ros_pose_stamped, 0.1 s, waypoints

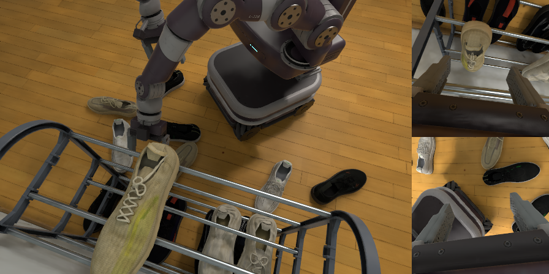R 421 -35 455, -6 36 -93, 81 -53 -25, 94. L 611 220 370, 39 44 -81, -73 68 2, 94. Camera 574 552 1063, -20 -40 -90, -89 45 0
right_pose: {position: {x: 0.4209, y: -0.0350, z: 0.4553}, orientation: {x: -0.873, y: -0.451, z: -0.057, w: 0.174}}
right_gripper: {position: 0.0940}
left_pose: {position: {x: 0.6108, y: 0.2200, z: 0.3699}, orientation: {x: -0.377, y: 0.874, z: 0.130, w: 0.278}}
left_gripper: {position: 0.0940}

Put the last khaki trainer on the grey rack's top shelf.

right_pose: {position: {x: 0.4214, y: -0.0349, z: 0.4556}, orientation: {x: -0.873, y: -0.452, z: -0.057, w: 0.174}}
left_pose: {position: {x: 0.6187, y: 0.2165, z: 0.3450}, orientation: {x: -0.361, y: 0.877, z: 0.127, w: 0.289}}
